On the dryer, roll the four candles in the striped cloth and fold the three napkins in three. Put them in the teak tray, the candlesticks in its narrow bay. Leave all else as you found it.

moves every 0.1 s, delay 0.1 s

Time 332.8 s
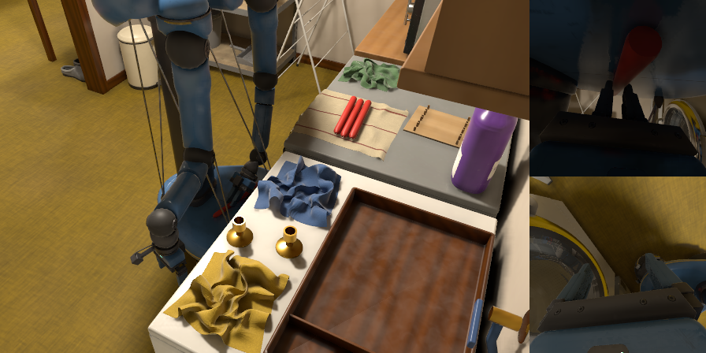C542 R432774443500600500432500574094e447723521 L463831573448566445572500431020e500721641

hold
L500499500
R500495500e500496500 L500495500e500495500
R500488500e500488500 L500488500e500488499
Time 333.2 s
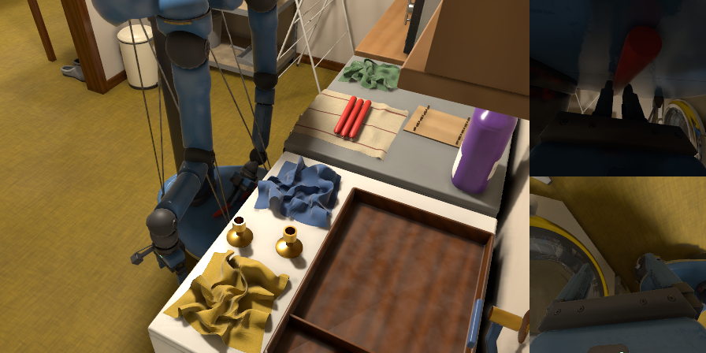C542 R432774443500600500432500574094e447723521 L463830573448566445572500431020e501721641

R500481500e500481500 L500481500e500481500
R500476500e500479500 L500475500e501478505
R500474500e500479500 L500474500e501478506
R500477500e500480500 L500477500e500479503
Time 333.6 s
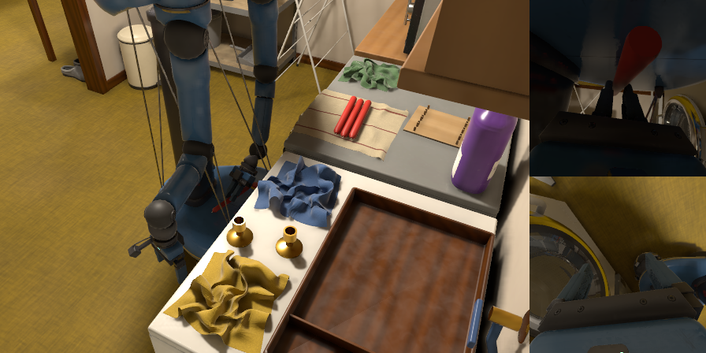C542 R432764443500600500432500574094e447716521 L463821572448566445572500431020e501714642

R500480500e500480500 L500479500e500480501
R500480500e500480500 L500479500e500480501
R500480500e500480500 L500480500e499480499
R500483500e500480501 L500483500e498481495
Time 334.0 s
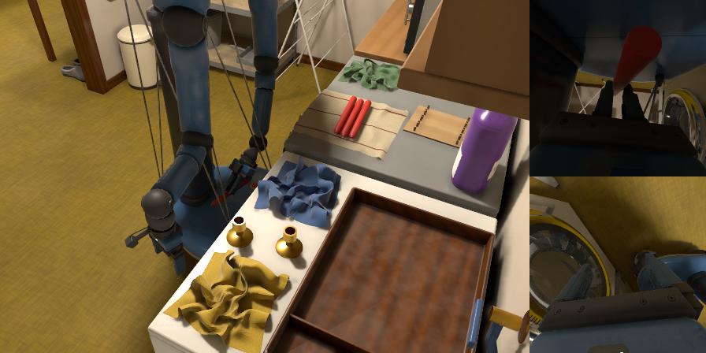C542 R432755443500600500432500574094e447707521 L463812573448566445572500431020e501705643

R500490500e500483501 L500489499e498485491
hold
L500500500
hold
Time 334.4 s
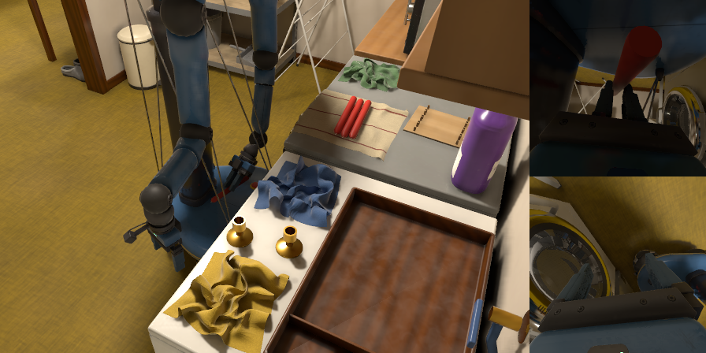C542 R432752443500600500432500574094e447701521 L463808572448566445572500431020e500699641

hold
hold
L504499504501500499500
L508498509502500498500
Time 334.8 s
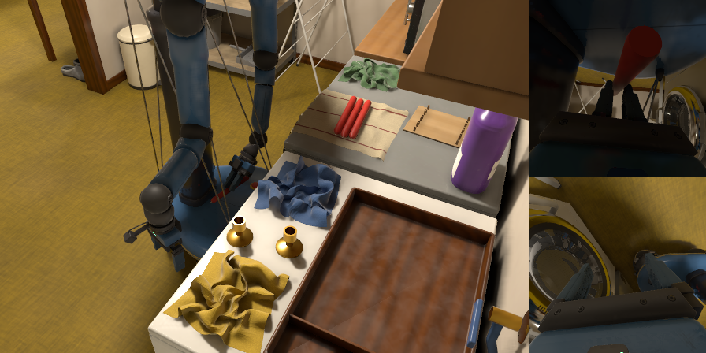C542 R432752443500600500432500574094e447701521 L463808573448566446572500431020e501699641

L512496514503500497500
L515496518504500497500
L517496518504500497500
L517496517504500496500
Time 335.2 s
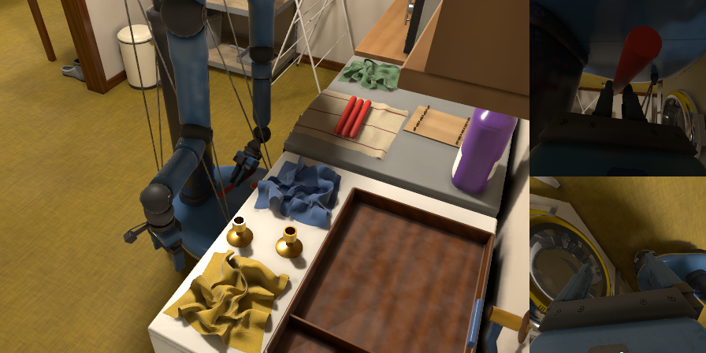C542 R432751443500600500432500574094e447701521 L469807579451571449572500431020e497697649

L517496517505500495500
L520496518507500493500
L523495518508500492500
L524495517509500492500
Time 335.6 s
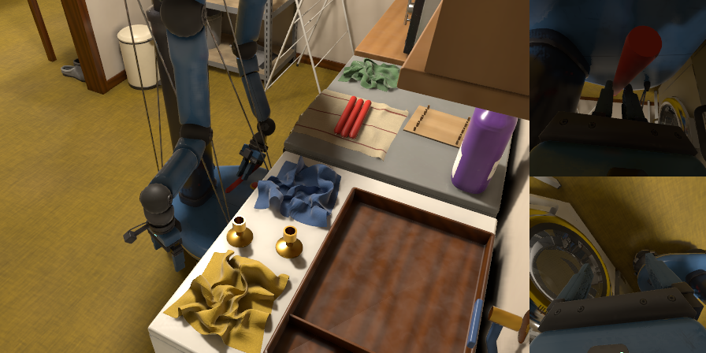C542 R432751443500600500432500574094e447701521 L477805587458579456572500431020e480694653

L524494516509500491500
L523492517509500491500
L522490517509500491500
L521488516509500491500
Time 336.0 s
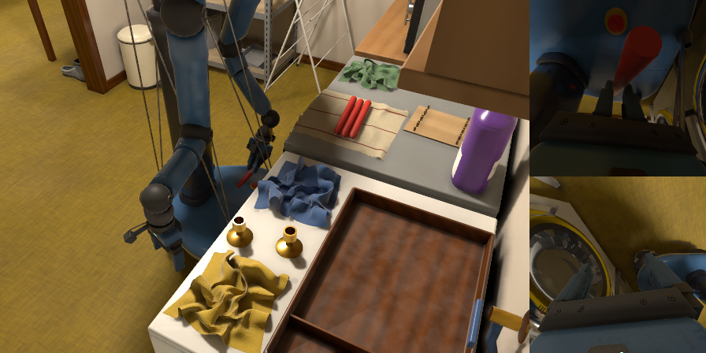C542 R432751443500600500432500574094e447701521 L487802594468589467572500431020e466691649

L521486516509500491500
L521484516509500491500
L521484515509500491500
L521485515508501492500
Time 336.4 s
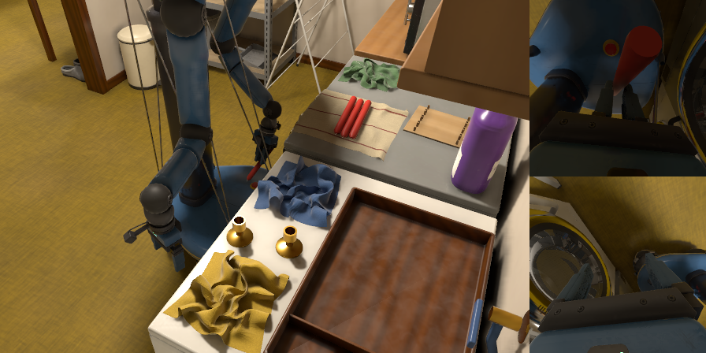C542 R432751443500600500432500574094e447701521 L496795601481596480573500431020e459688650

L520486515508501492500
L520485515508500492500
L519486515508500492500
L516487513507500493500
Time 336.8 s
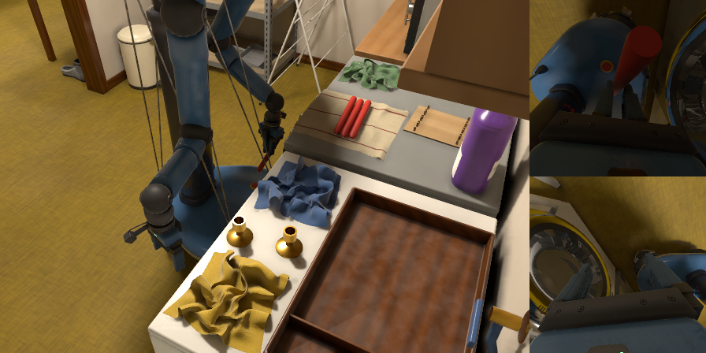C542 R432751443500600500432500574094e447701521 L505789608492599492572500431020e455686650

L513490510506500495500
L509493507504500496500
L506496504502500498500
L502498502501500499500
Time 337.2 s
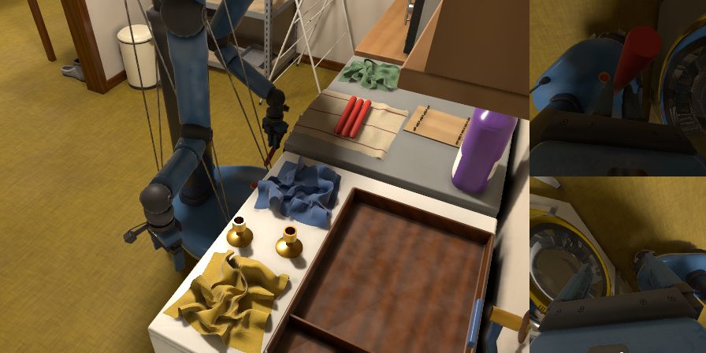C542 R432751443500600500432500574094e447701521 L510785612500600499572500431020e453685651

hold
hold
hold
R500499500 L500499500
R500496500e500496500 L500496500e500497500
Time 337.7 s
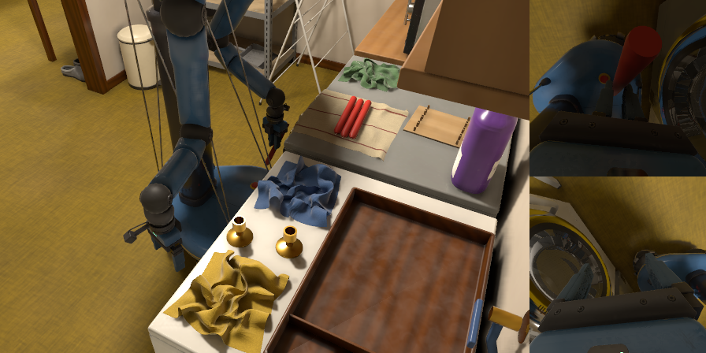C542 R432751443500600500432500574094e447701521 L510785612500600500572500431020e453685651

R500492500e500492500 L500491500e501492500
R500488500e500487500 L500487500e501487500
R500484500e500483500 L500484500e501484500
R500480500e500480500 L500480500e500481500
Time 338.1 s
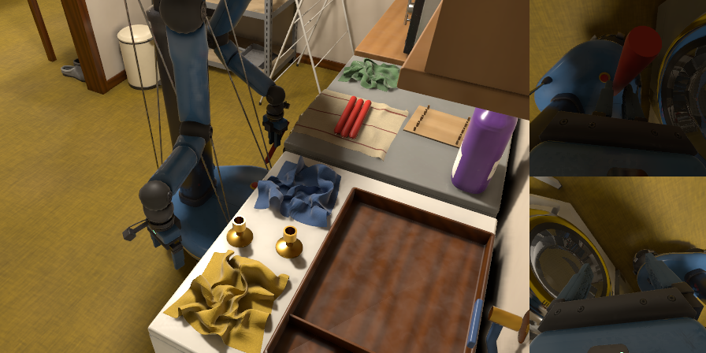C542 R432748443500600500432500574094e447698521 L510781612500600500572500431020e453681651

R500477500e500480500 L500477500e499479501
R500475500e500480500 L500475500e499479501
R500476500e500480500 L500476500e499479501
R500479500e500480500 L499479500e500480500
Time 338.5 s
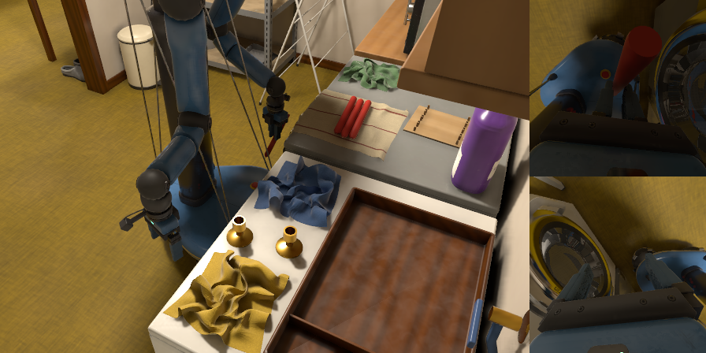C542 R432738443500600500432500574094e447689521 L510771612500600500572500431020e453672651

R500480500e500480500 L500480500e500480500
R500480500e500480500 L500480500e500480500
R500479500e500480500 L500479500e500480500
R500480500e500480500 L500480500e500480500
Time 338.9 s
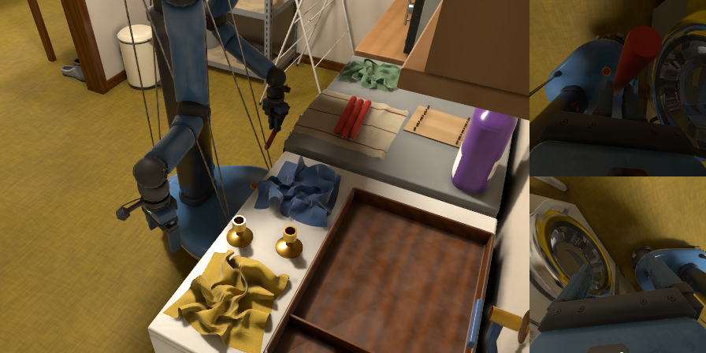C542 R432729443500600500432500574094e447680521 L510762612500600500572500431020e453663651

R500481500e500480500 L500481500e501480499
R500480500e500480500 L500480500e500480500
R500480500e500480500 L500480500e500480500
R500479500e500480500 L500479501e500480500
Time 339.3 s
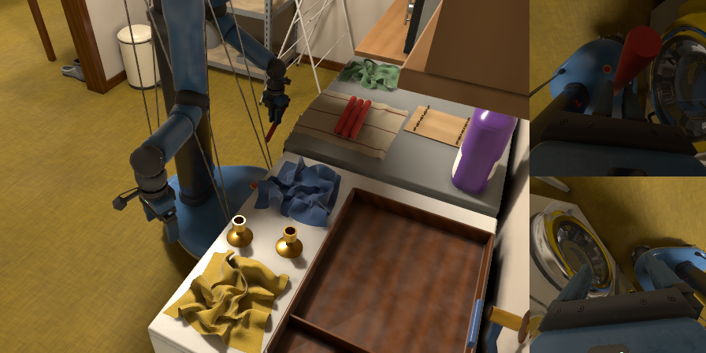C542 R432720443500600500432500574094e447671521 L510753612500600500572500431020e453654651

R500480500e500480500 L500479500e500480500
R500481500e500480500 L500480500e501480500
R500479500e500480500 L500480500e501480500
R500479500e500480500 L500480500e500480500
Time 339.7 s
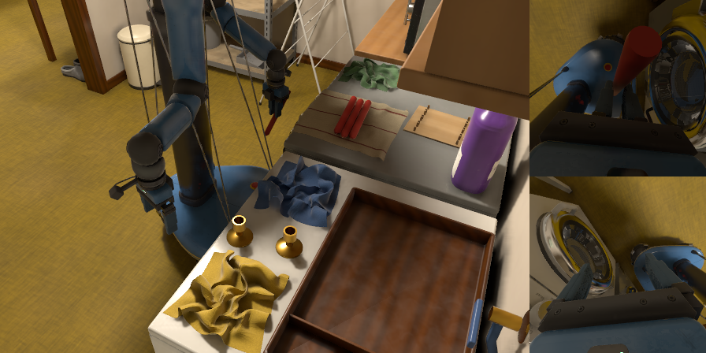C542 R432711443500600500432500574094e447662521 L510744612500600500572500431020e453645651

R500481500e500480501 L500481500e500480500
R500481500e500480501 L500480500e500480500
R500480500e500480500 L500479500e500480500
R500479500e500480500 L500479500e500480500
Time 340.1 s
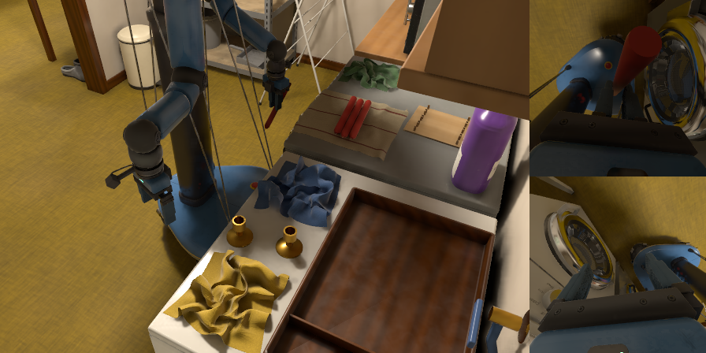C542 R432702443500600500432500574094e447654521 L510736612500600500572500431020e453637651

R500480500e500480500 L500480500e500480500
R500481500e500480501 L500481500e501480500
R500479500e500480500 L500479500e500480500
R500479500e500480500 L500479500e500480500
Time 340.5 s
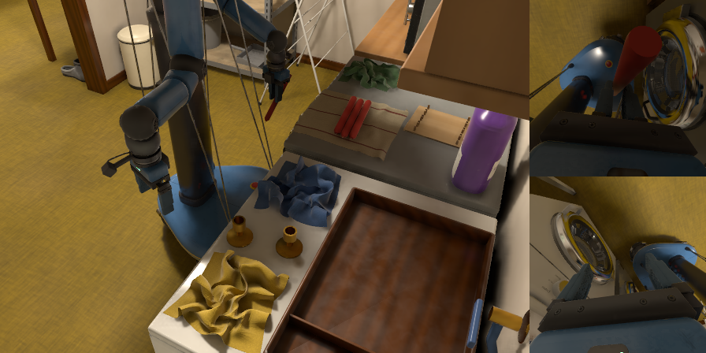C542 R432694443500600500432500574094e447645521 L510727612500600500572500431020e453628651

R500480500e500480500 L500480501e500480500
R500480500e500480501 L500480500e500480500
R500481500e500480501 L500481500e501480500
R500484500e500480501 L500484500e502481499
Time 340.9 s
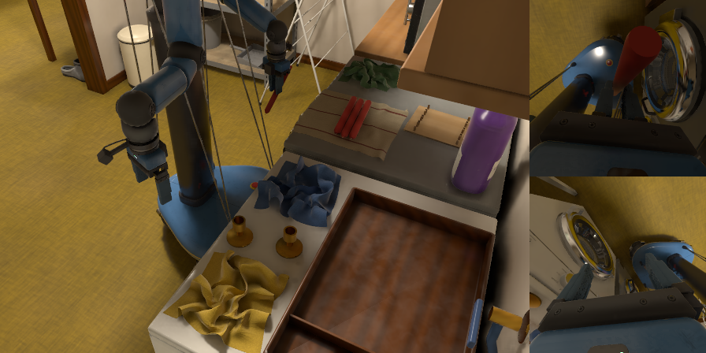C542 R432684443500600500432500574094e447636521 L510718612500600500572500431020e453619651

R500488500e500482501 L500488500e502484498
R500493500e500489501 L500492500e501490499
R500497500
hold
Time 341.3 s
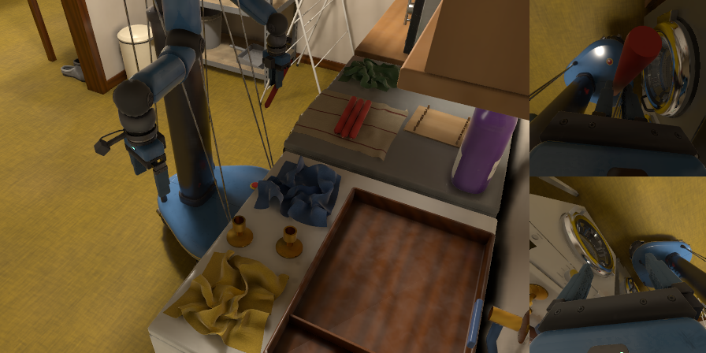C542 R432679443500600500432500574094e447628521 L510713612500600500572500431020e453612651

hold
hold
R508496501500500500460 L503491500500500501500
R517492502500500500460 L507481499499500501500
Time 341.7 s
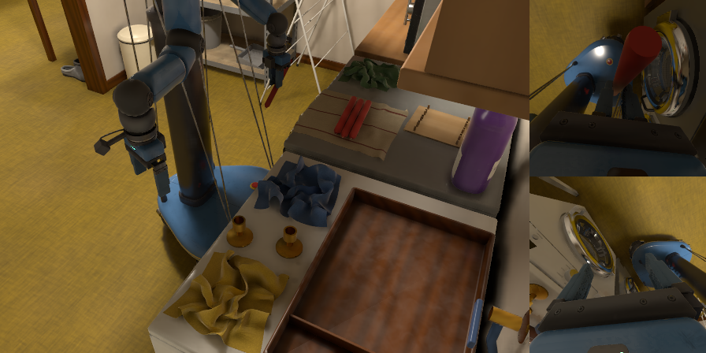C542 R432679443500600500432500574094e447629521 L510712612500600500572500431020e453612651

R527489504500499500460 L511473497498499502500
R535487505 L514467494497498503500
R540486507500498499500 L517465491497498503500
R542486508500498499460 L518466489496499504500
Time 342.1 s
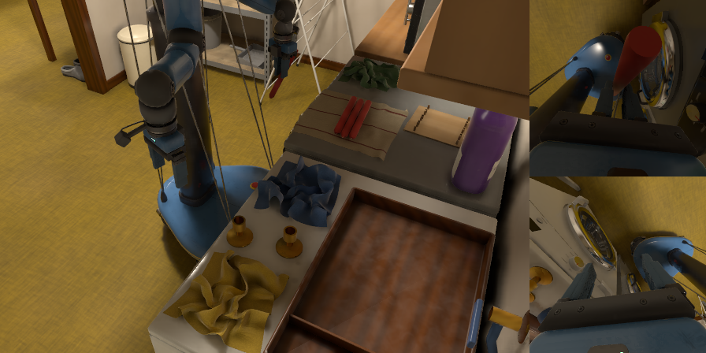C542 R445674445499600499431500573075e448629524 L515700610497600496574500433020e449612643

R542486510500498499472 L519469488495498505500
R542486512500498498500 L519471485493497506500
R543486512499497497500 L518473481490496507500
R544486513499496497500 L518474478489496509500
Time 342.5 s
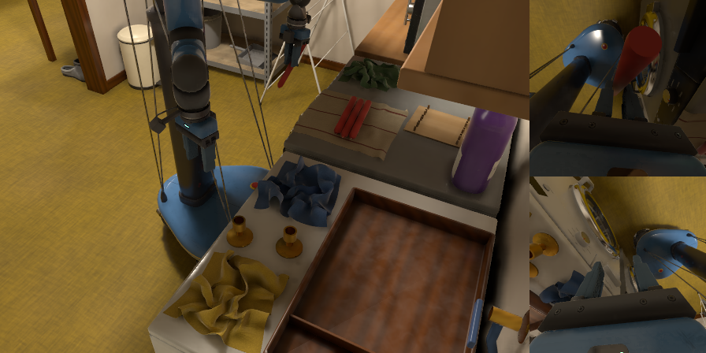C542 R464668449501600499429502570045e448629526 L523686604489599487576499435020e453616635

R544486514499496497500 L518476475489496510500
R543487516499496496500 L518478472488496509500
R540490519499497496500 L517482470488496509500
R535493523498497496500 L517487469488496509500
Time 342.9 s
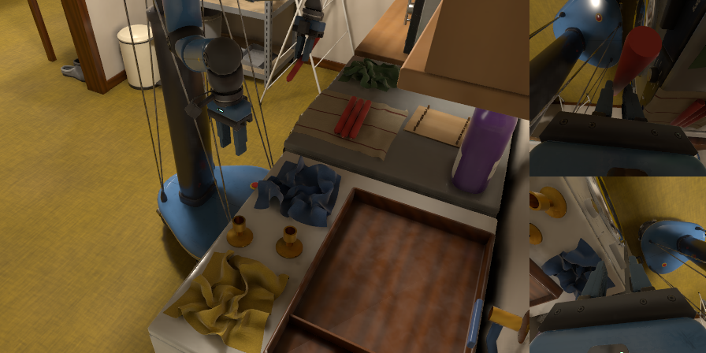C542 R480663455505600497425505566040e447629526 L530677594479593471580500440020e465623629

R529497529497496495500 L518492466488495508500
R525500534496495493500 L518495463489494507500
R521502537495494491500 L518496460490494505500
R519504539495494491500 L517497456490494505500
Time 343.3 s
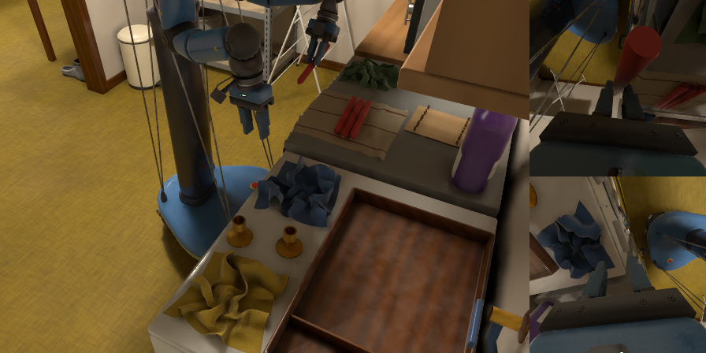C542 R495661469513599492422516560040e442628533 L539673577470583452584500446020e478627626

R518506541495495491500 L516498455490493505500
R517507542495495491500 L515499455491493505500
R515508541495495491500 L513500459492494504500
R515508540495496491500 L511501463494495503500
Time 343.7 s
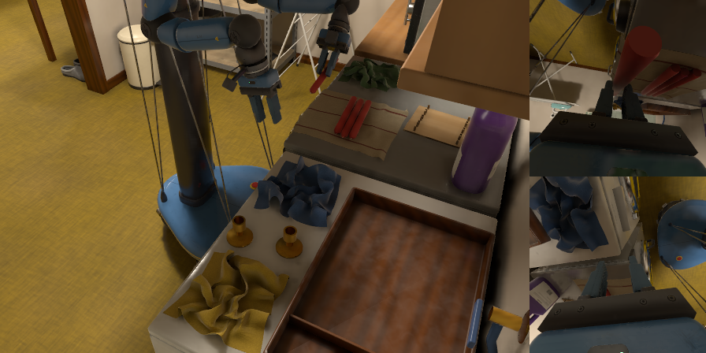C542 R503664487526595486420530552040e427625542 L546672558468573439589500454020e489628624

R514511540495497492500 L509504466496497502500
R513514540495497493500 L508508468497498501500
R511518540496497493500 L507512471498498500500
R510520539496497493500 L506515473
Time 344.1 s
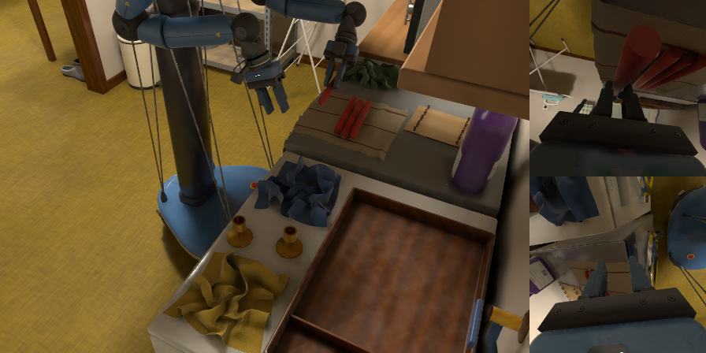C542 R509669505537591480422542545040e411620536 L550675543469568433591501458020e497629621

R509519536496498493500 L505515477499499500500
R507518531497498494500 L503514482499499500500
R504514523498498496500 L502511488499499500500
R502509516499499498500 L501507493
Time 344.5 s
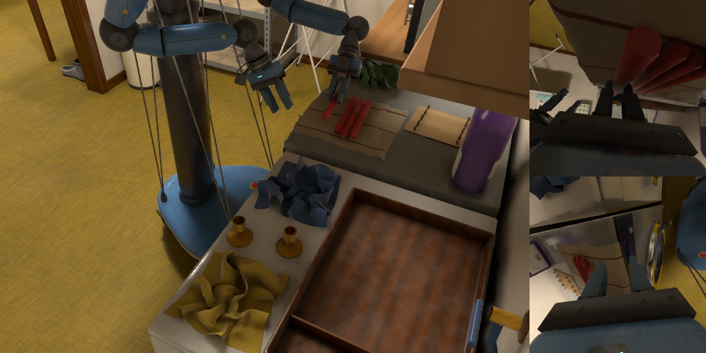C542 R512678519546586476424552540040e407619518 L551681533469567432591500459020e503628617

R501504508 L500503497
hold
hold
hold
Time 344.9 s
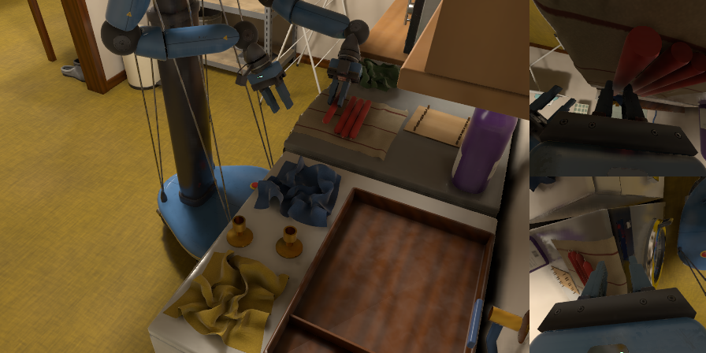C542 R513679522547585475425553540040e409619514 L552682532470566432591500459020e504628616

hold
L499500498
L498501495
L498503494
L497504494
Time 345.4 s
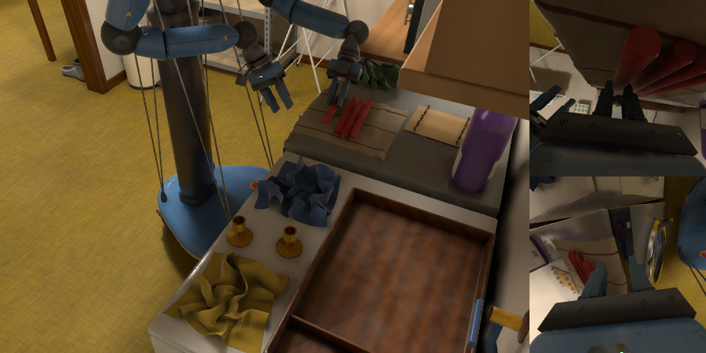C542 R513679522547585476425553540040e409619514 L551683531470566432591500459020e504628616

L497505494
L498506496
L499504498
L500503499
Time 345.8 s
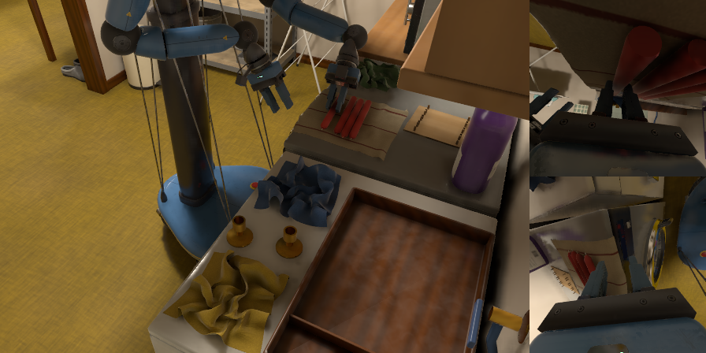C542 R513679522547585476425553540040e409619514 L550685529470566432591500459020e505628615

hold
hold
hold
L500501500500499500510
L500501500500499500507
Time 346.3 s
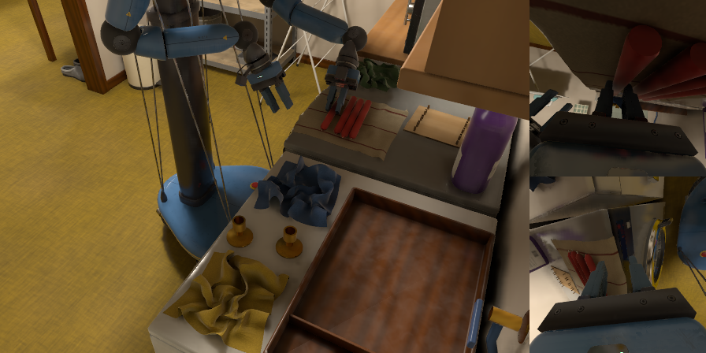C542 R513679522547585476425553540040e409619514 L550686528470566432591500459020e505628615

hold
hold
hold
hold
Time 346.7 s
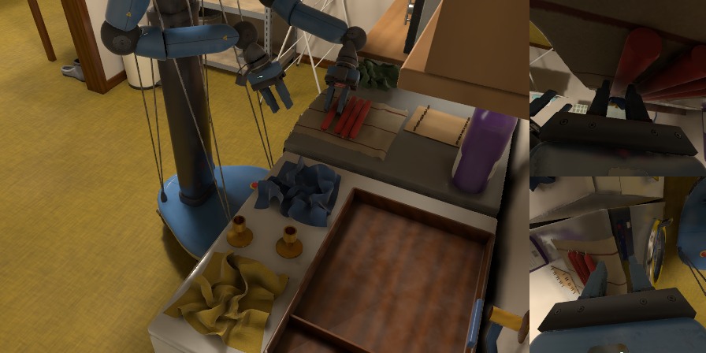C542 R513679522547585476425553540040e409619514 L550686528470566431592500460030e505628615

hold
hold
hold
R500500501
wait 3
